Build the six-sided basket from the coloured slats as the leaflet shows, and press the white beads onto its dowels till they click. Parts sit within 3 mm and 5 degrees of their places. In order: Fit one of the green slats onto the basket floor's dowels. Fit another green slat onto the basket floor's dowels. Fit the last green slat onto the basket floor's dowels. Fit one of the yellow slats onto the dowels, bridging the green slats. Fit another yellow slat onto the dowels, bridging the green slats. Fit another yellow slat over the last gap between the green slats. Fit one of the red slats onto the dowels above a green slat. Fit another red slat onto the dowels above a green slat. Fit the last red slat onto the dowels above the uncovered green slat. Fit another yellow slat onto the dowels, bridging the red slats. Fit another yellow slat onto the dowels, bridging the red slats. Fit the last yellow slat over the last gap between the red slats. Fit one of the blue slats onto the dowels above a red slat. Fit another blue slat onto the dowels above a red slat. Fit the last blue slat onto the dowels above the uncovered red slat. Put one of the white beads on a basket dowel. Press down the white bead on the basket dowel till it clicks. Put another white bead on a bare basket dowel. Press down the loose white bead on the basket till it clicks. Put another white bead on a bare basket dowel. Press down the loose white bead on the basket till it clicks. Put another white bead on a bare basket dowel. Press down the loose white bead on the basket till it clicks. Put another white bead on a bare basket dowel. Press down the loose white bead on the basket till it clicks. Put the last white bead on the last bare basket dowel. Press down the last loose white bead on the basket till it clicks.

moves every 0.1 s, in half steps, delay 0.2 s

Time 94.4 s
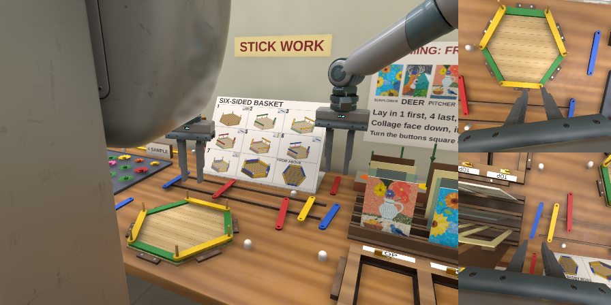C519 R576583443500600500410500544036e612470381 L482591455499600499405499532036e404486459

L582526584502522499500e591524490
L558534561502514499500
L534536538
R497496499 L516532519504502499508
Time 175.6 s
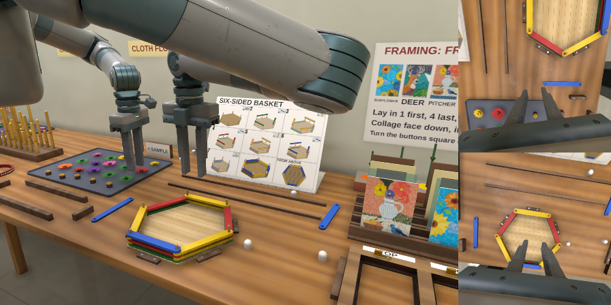C519 R473576423501600500589499454036e532513364 L426587473500600500471500404036e373496535

R342538552 L428490655502488499500
R342540552 L428490655502488499500
R344542551e385556612 L430490656500488500500
R349548549e384552599 L433490657502488499500
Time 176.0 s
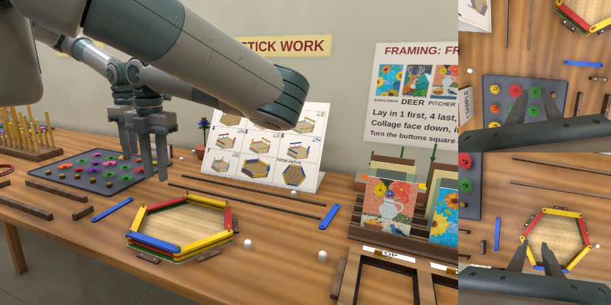C519 R444584434501600499589499454036e517524386 L413586502500600499478499403036e346486536

R362554543e388548581 L433490657503488501500
R387558536e404544557 L435490652503490501500
R414560527 L439488645503492501500
R444556516 L447490626502494499500
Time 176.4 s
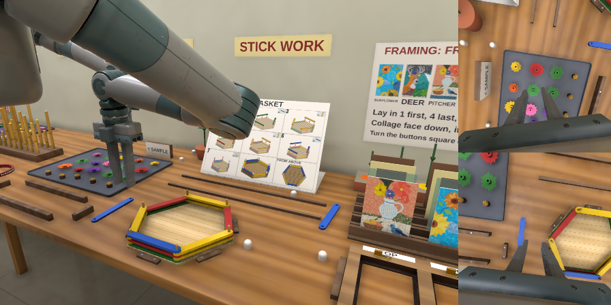C519 R423593441501600499589499454036e498532400 L402585527500600499484499401036e328480532

R467548509 L454490606502496499500
R484536502 L466492582
R494524500 L476494559
R497514499 L483496539
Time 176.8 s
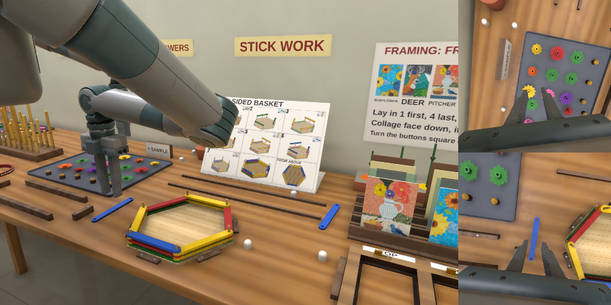C519 R417600443501600500589499454036e491537402 L396584543500600499486499401036e321478529

L488496524
L492496514501498502500
hold
L498498501
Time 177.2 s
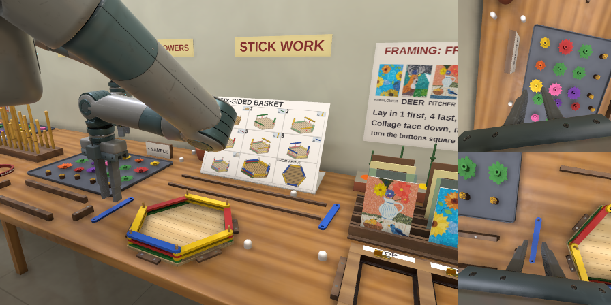C519 R417602443500600500589500454036e491538402 L393583549500600500487500401036e320478529

hold
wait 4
R502500495 L500496496
L502496493
hold
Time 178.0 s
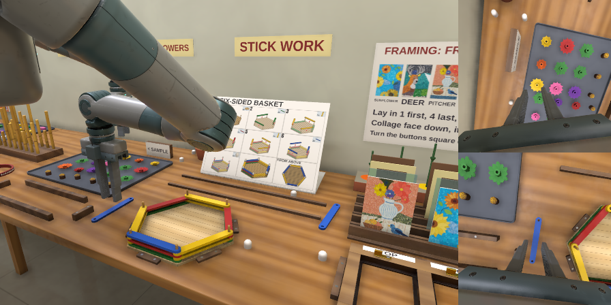C519 R417602443500600500589500454036e491538402 L393583550500600500487500401036e320478529

R500498496
hold
hold
R501502497500500500491
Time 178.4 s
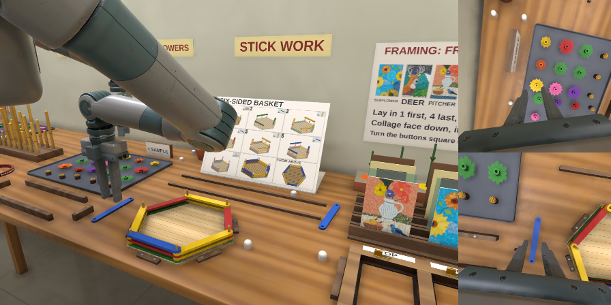C519 R417602443500600500589500454036e491538401 L393583549500600500487500401036e320478529

R501516497
R501532497
R501542497
R501544497
R501532497
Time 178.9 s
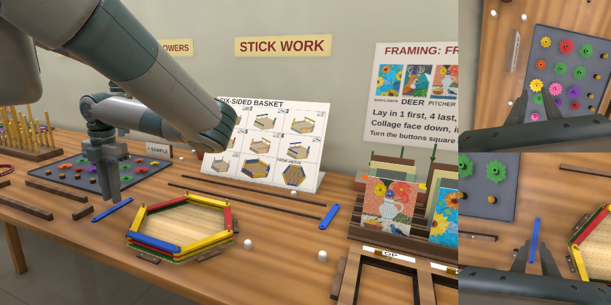C519 R417606443500600500589500454027e491539400 L393583549500600500487500401036e320478529

R499518498
hold
hold
hold
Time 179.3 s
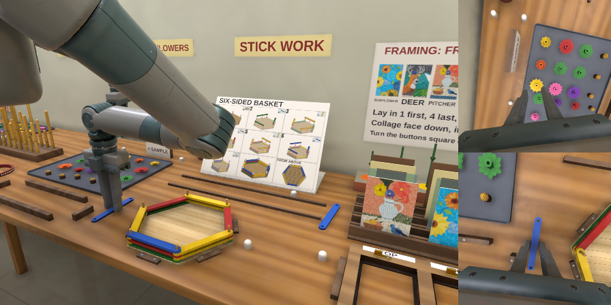C519 R418610443500600500589500454027e490541399 L393583549500600500487500401036e320478529

R499500496500500500473
hold
hold
R499498498
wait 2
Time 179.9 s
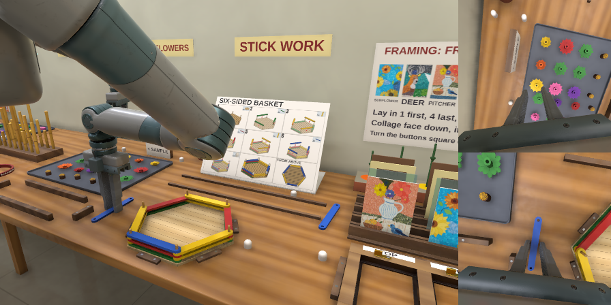C519 R417611442500600500589500454017e490541399 L393583549500600500487500401036e320478529

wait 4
R501476497
R504450499500504500500e512478515
R520416496500514500500
R542398497500528500500
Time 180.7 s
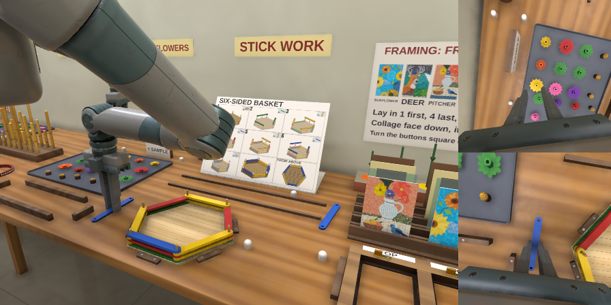C519 R418609442500600500589500454017e490540399 L393583549500600500487500401036e320478529

R584406495500542500500
R622428493500552500500
R647460491500556500500
R652484492500556500500e588480414
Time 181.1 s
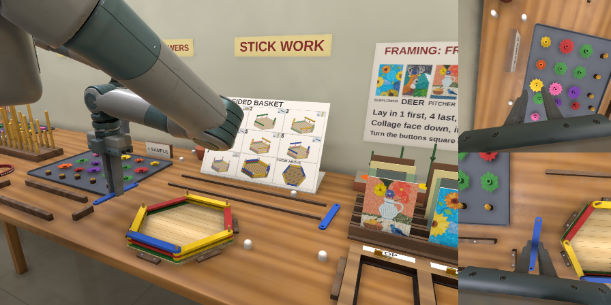C519 R425594442500600500580500440017e499535396 L393583549500600500487500401036e320478529

R634504492499546498500
R609516494499534498500
R573526495499522498500
R543530496
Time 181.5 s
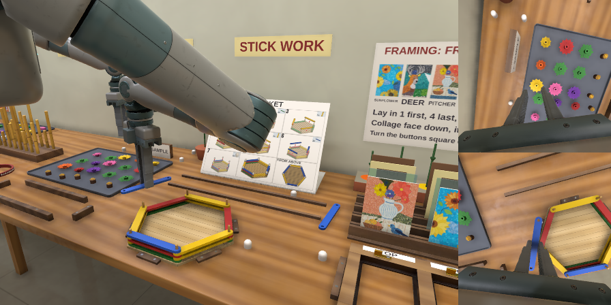C519 R451592441500600500558500418017e512533383 L394583549500600500487500401036e320478529

R520526496502504499500
R507520497
hold
R499504498
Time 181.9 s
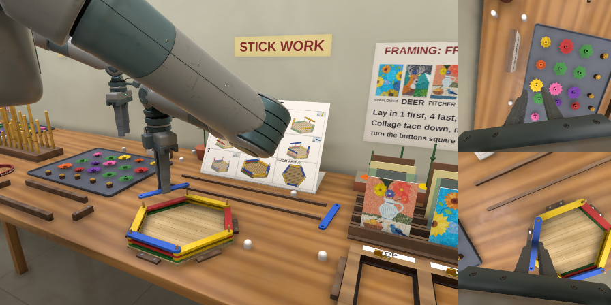C519 R456597441500600500554500416017e514534379 L393583549500600500487500401036e320478529

hold
hold
hold
hold
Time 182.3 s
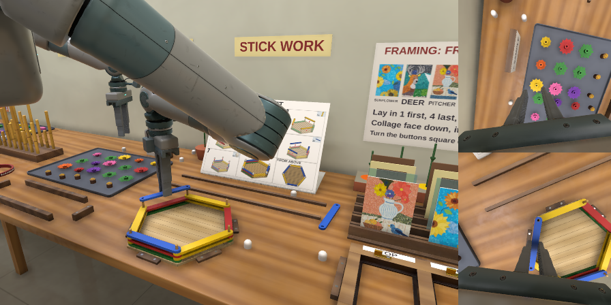C519 R456597441500600500554500416017e513534378 L393583549500600500487500401036e320478529

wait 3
R499500498
R499502498
R499506496
R499506496
R500508496
R501510497
R501512497
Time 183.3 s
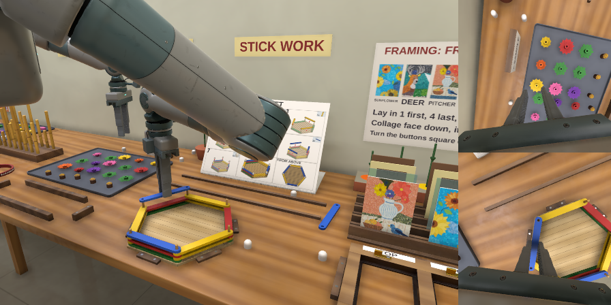C519 R456598441500600500554500416017e513535378 L393583549500600500487500401036e320478529

R499514498
R499514498
R499514498
R499514498
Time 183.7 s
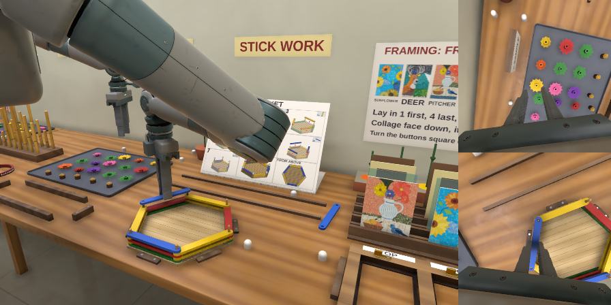C519 R456601441500600500554500416017e513536377 L393583549500600500487500401036e320478529

hold
R499506498
hold
hold
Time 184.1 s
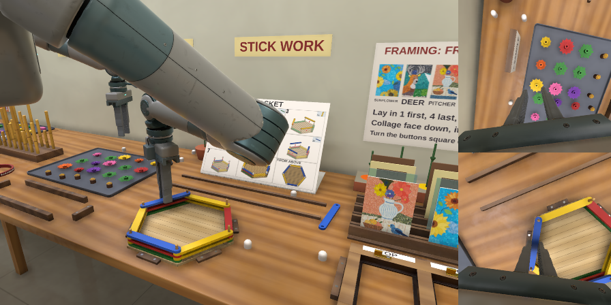C519 R456603441500600500554500416017e512537377 L393583549500600500487500401036e320478529

R499500498500500500511
hold
hold
hold
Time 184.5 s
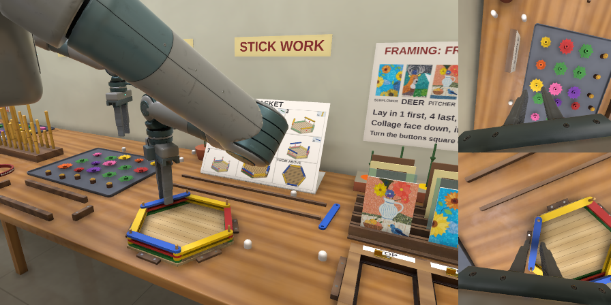C519 R456603441500600500554500416028e512537377 L393583549500600500487500401036e320478529

R501492497
R501474497
R507452497500500500508e516474509
R530438495
R565438491500496500500
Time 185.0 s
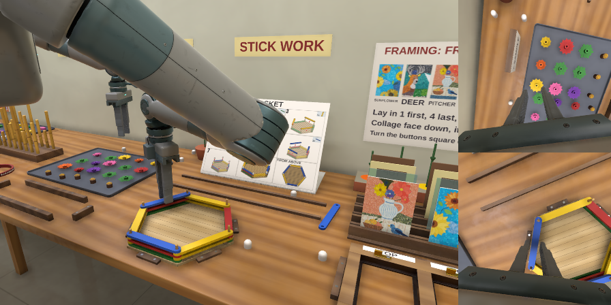C519 R457599441500600500554500416036e513535378 L393583549500600500487500401036e320478529

R609452487500492500500
R645468481499486498500
R666482480497484499500
R675490481497482499500
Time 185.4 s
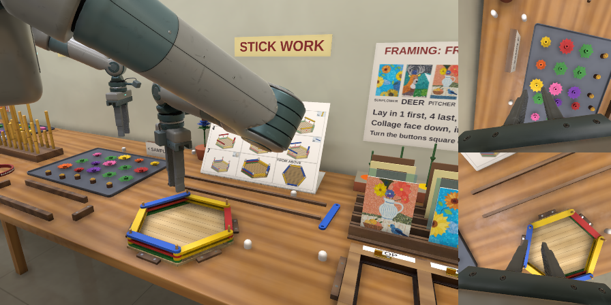C519 R471592440500600500557500418036e522527372 L393583549500600500487500401036e320478529

R678496482497480499500e556438430
R679498481499480498500
R679498481499480496500
R679498479499480496500
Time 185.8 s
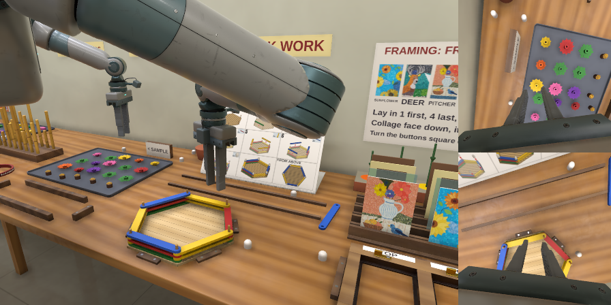C519 R499591437501600498566498425036e531517360 L393583549500600500487500401036e320478529

R679496479499480496500
R679498479499480496500
R679498481499478498500
R677502480499480496500e512466493
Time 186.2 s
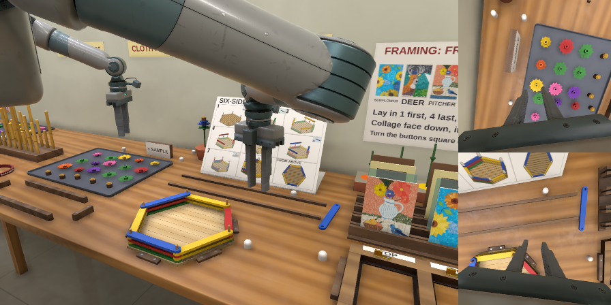C519 R528591434502600497574497432036e536510352 L393583549500600500487500401036e320478529

R669508481500480496500
R657516483500484496492
R627532484501488497500
R599540489501492497500
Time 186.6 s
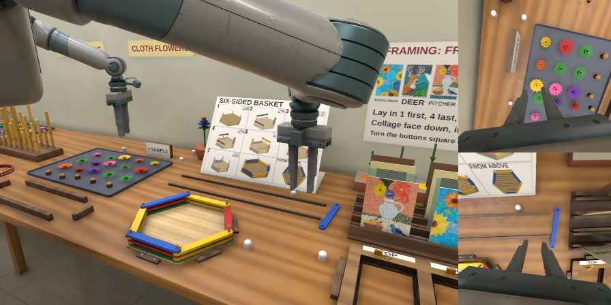C519 R559593431503600497581496442028e538506351 L393583549500600500487500401036e320478529

R559546492
R532542494499498498508
R512532497
R502522499
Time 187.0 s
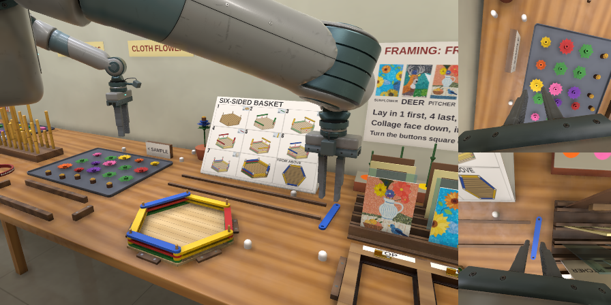C519 R570600430503600497583496444036e536508355 L394583549500600500487500401036e320478529

hold
R499504498
hold
hold
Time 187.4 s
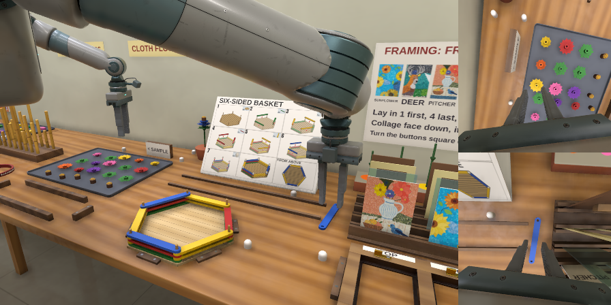C519 R570602430504600497583495444036e535510357 L393583549500600500487500401036e320478529

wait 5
R500514496502500499491
R500530494
R500544494
R498546494
R499534496
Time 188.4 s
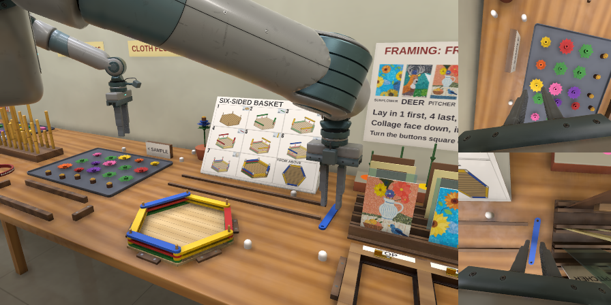C519 R570605430504600497583495444027e535512357 L393583549500600500487500401036e320478529

hold
hold
hold
R499500498500500500473
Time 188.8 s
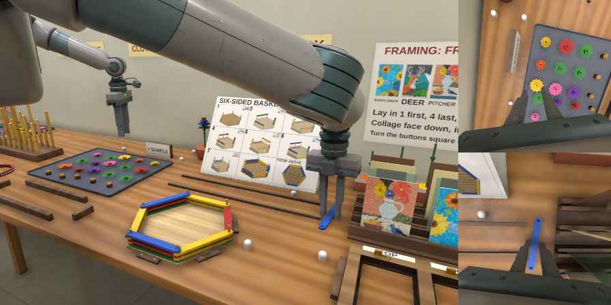C519 R570610429504600497583495444027e533514358 L394583549500600500487500401036e320478529

hold
hold
hold
hold
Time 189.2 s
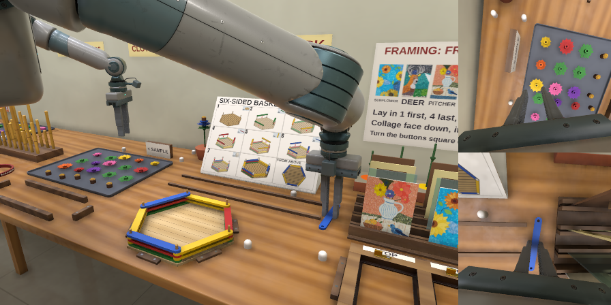C519 R570610430504600497583495444017e533514358 L393583549500600500487500401036e320478529

hold
R499476496
R494450496500498500500e515472490
R476418494500492500500
R449400490501482502500
R407408481501470502500
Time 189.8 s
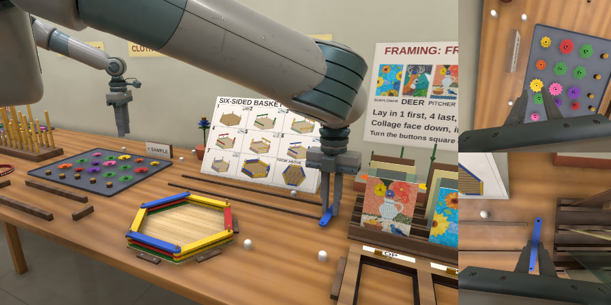C519 R569604430504600498583495445017e535511356 L394583549500600500487500401036e320478529

R369428474501460504500
R340458471500454504500e509488447
R327478469500452506500e504498460
R320492470500452506500e500506472
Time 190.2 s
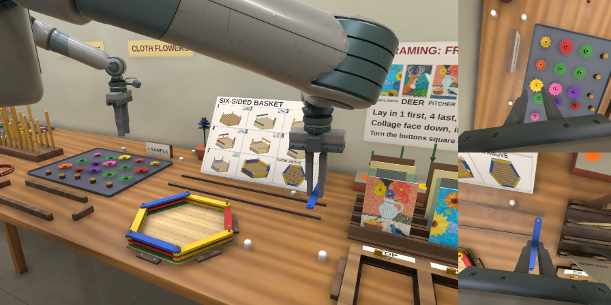C519 R551592427505600499592495462017e539505344 L393583549500600500487500401036e320478529

R320498468500452506500
R326502468498452507500
R337506468498456507500
R360512473500466506500
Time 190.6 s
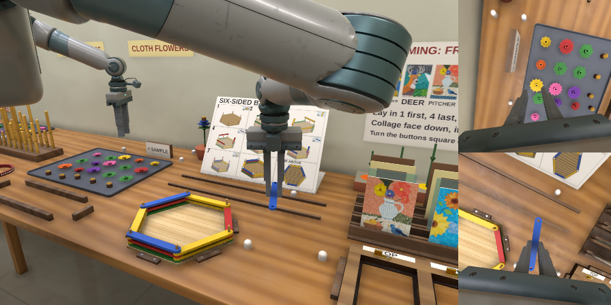C519 R523591422503600500599497487017e538507340 L393583549500600500487500401036e320478529

R386518478500476504500
R421524484
R451526491
R476526494
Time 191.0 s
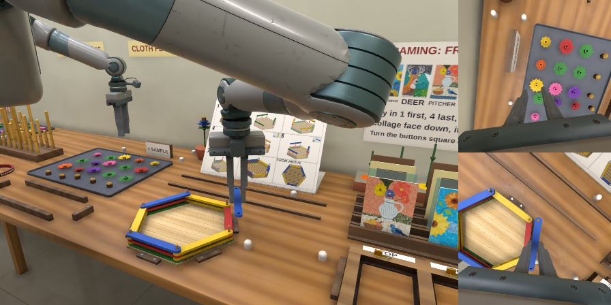C519 R503593419500600500600500503017e536512342 L393583549500600500487500401036e320478529

R490520495
R497512497
hold
hold
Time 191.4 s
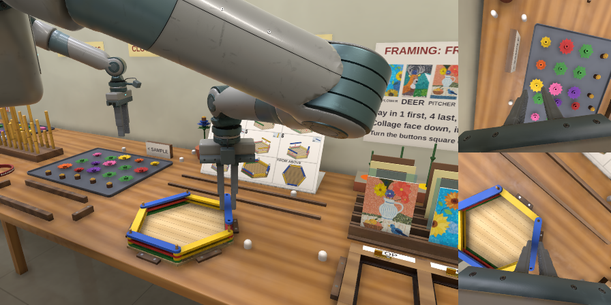C519 R500597418500600500600500504017e535514342 L394583549500600500487500401036e320478529

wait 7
R499500498
R499502498
R499504498
R501508497
R501510497
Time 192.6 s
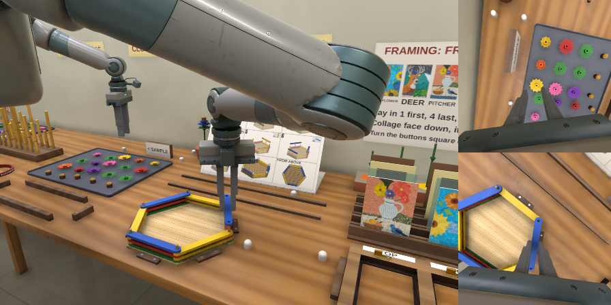C519 R500598418500600500600500504017e535515342 L393583549500600500487500401036e320478529

R501512497
R499514498
R499514498
R499514498
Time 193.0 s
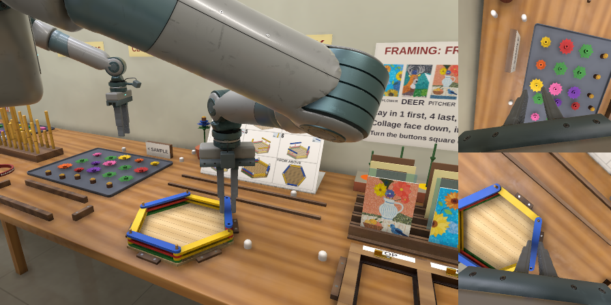C519 R500600418500600500600500504017e535516342 L393583549500600500487500401036e320478529

R499512498
R499510498
R499506498
hold
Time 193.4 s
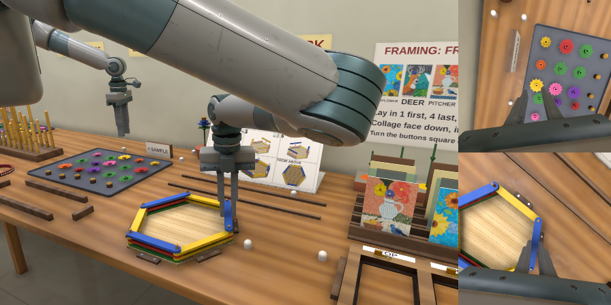C519 R500602418500600500600500504017e534517342 L393583549500600500487500401036e320478529

hold
R499500498500500500511
hold
hold
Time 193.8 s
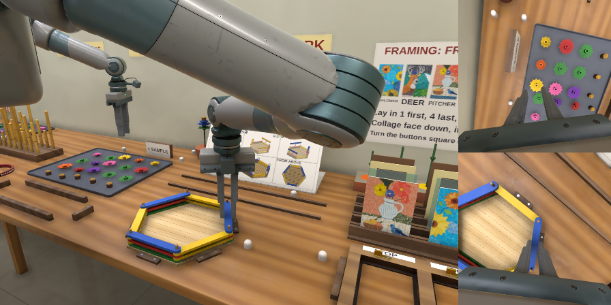C519 R500602419500600500600500504017e534517342 L393583549500600500487500401036e320478529

hold
R500494496e503490503
R500476496
R505460491500498500500
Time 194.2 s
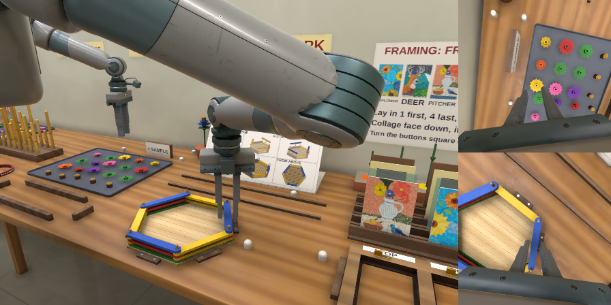C519 R500602418500600500600500504028e534517343 L393583549500600500487500401036e320478529

R524456473500492500500
R547466449500484500500
R568480422500472500500
R570490406500460500500
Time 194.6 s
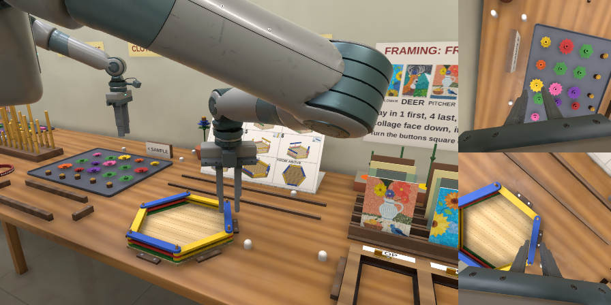C519 R503597415500600500600500508028e536512339 L393583549500600500487500401036e320478529

R555506405500454500500
R530518417500456500500
R507526446500468500500
R493528471500482500508
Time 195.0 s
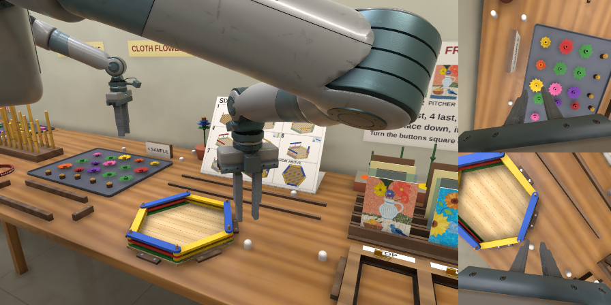C519 R513597401500600500595500530028e537506323 L394583549500600500487500401036e320478529

R491524488500492500500
R494518496
hold
hold
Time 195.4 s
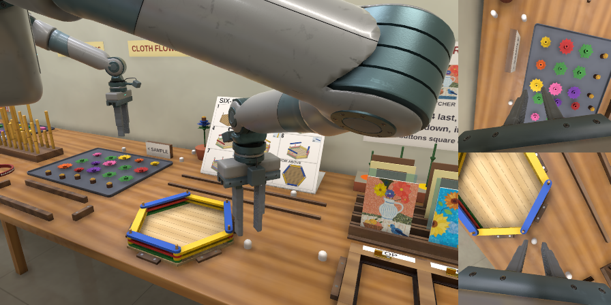C519 R512601398500600500592500538036e537508320 L393583549500600500487500401036e320478529

hold
hold
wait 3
R499516498500500500491
R499532498
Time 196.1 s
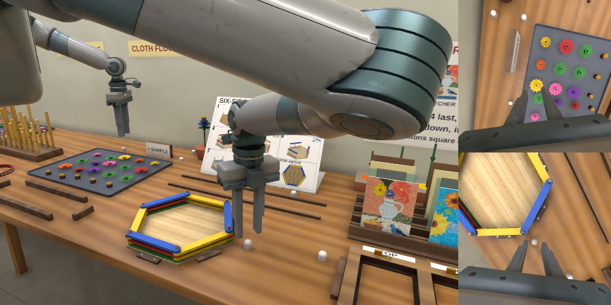C519 R512602398500600500592500538036e537508321 L393583549500600500487500401036e320478529

R499546496e495518510
R499546496
R501532497
R499518498
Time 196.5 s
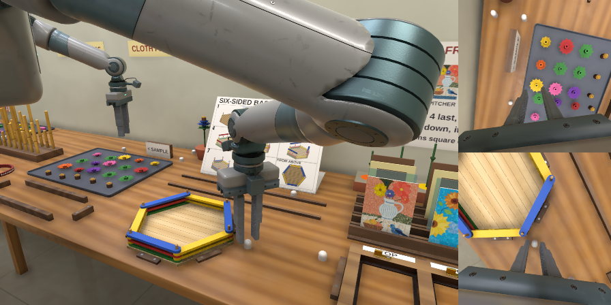C519 R512608398500600500592500538027e536511322 L393583549500600500487500401036e320478529

hold
hold
hold
R499498498500500500473
